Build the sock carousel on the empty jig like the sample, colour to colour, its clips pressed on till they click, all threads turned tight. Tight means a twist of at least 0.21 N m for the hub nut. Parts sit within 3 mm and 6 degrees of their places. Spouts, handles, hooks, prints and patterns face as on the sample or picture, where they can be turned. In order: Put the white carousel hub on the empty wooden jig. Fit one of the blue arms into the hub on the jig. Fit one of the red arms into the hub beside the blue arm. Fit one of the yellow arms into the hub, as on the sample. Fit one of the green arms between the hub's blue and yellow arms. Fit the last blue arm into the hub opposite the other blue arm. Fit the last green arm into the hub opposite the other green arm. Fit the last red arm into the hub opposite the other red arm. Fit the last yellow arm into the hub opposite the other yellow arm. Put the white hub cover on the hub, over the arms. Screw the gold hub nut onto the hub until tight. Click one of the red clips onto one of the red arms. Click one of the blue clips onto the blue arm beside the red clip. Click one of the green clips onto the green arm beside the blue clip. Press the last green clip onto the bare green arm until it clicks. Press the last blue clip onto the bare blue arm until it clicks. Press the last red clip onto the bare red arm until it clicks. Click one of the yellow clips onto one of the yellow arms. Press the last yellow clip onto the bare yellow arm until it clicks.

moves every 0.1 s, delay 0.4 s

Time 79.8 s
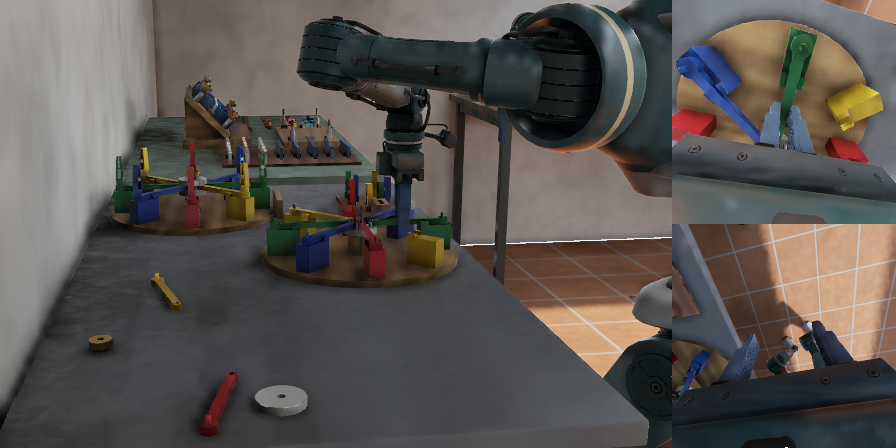C514 R590567679500600500599500515069e664515664 L526592618500600500514500401018e494517552

L500489500500499500500
L498479496500497500500
L492478481500493500500
L485484464500490500505
L481491453500488500500
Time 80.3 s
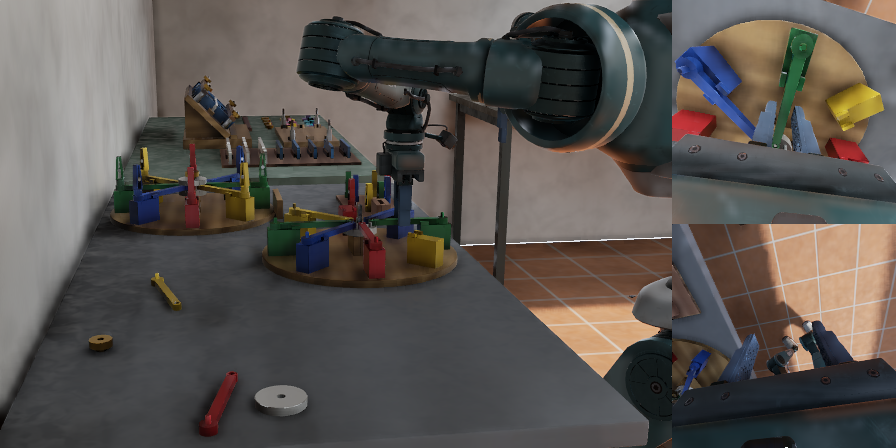C514 R590567679500600500599500515069e664515664 L526591618500600500515500401021e494516552

L479497450500487500500
L479500448500487500500
L479501448500487500500e496500441
L479500448499487500500
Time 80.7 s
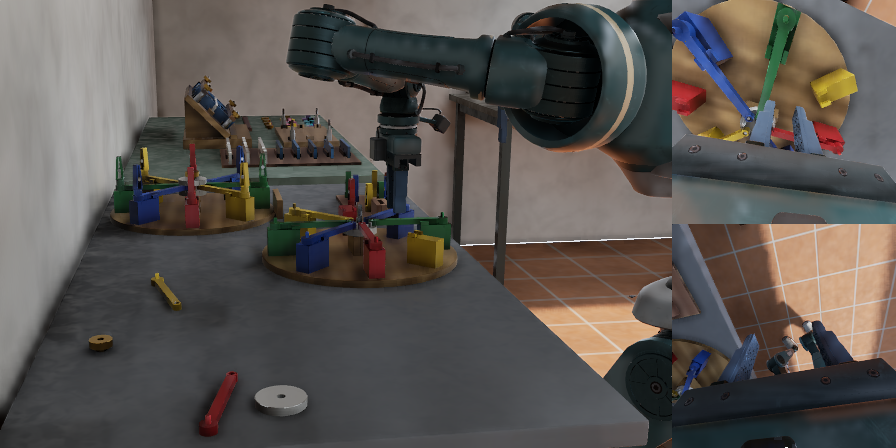C514 R590567679500600500599500515069e664515664 L521584605500600500527500404026e490512538

L479500449499487500500
L479500448499488500500
L480500449500488500500
L479500449500487500500
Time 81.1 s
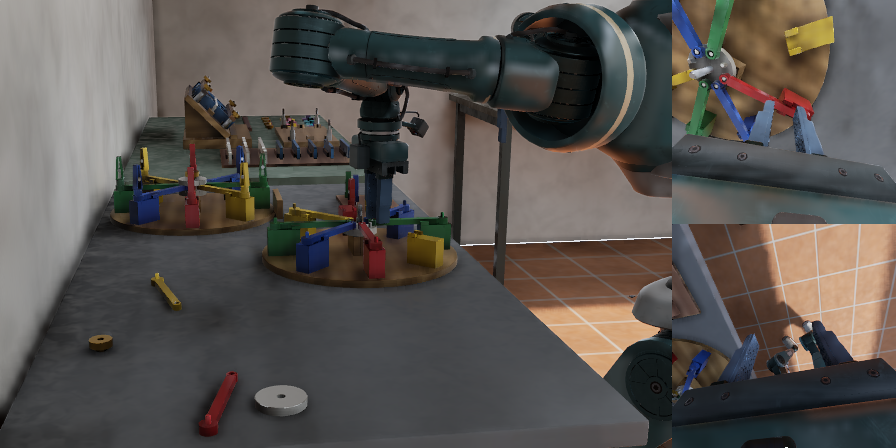C514 R590567679500600500599500515069e664515664 L512584584500600501545501411026e487513514

L479501448499487500500
L479500448499487500500
L480500448499488500500
L479500448499487500500
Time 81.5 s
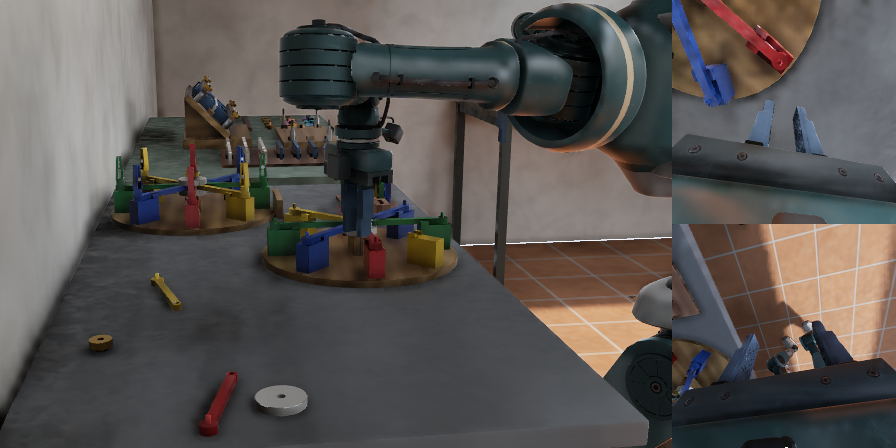C514 R590567679500600500599500515069e664515664 L502584563500600501560500420026e493519488

L479500448499487500500e538517461
L479500448500487500500e538517468
L479501448500487500500e537517473
L479500448499487500500e534514478
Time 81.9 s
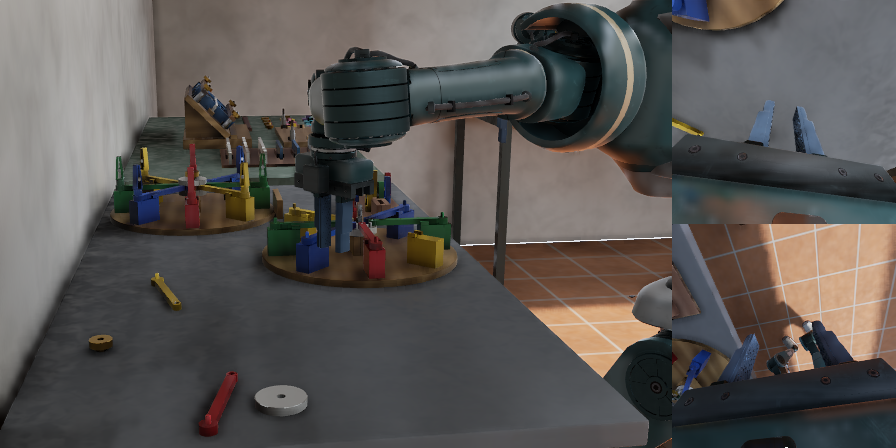C514 R590567679500600500599500515069e664515664 L493584541500600500574500433026e506525467

L479500449499488500500
L479500449499488500500
L480500448499487500500
L480500448500487501500e521505491
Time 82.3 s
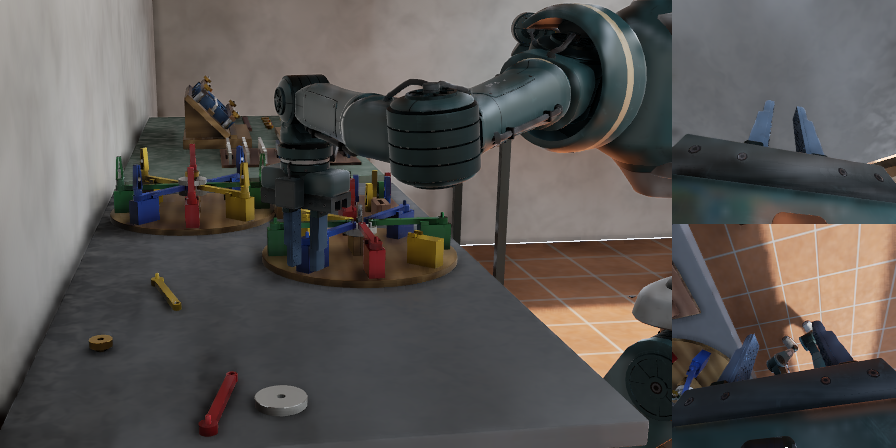C514 R590567679500600500599500515069e664515664 L484584520501600501585500448026e522532454

L479502448500487501500e516506494
L479506450500488500500e511504496
L481511452499488500500e506502498
L484522458499488500500e504503499
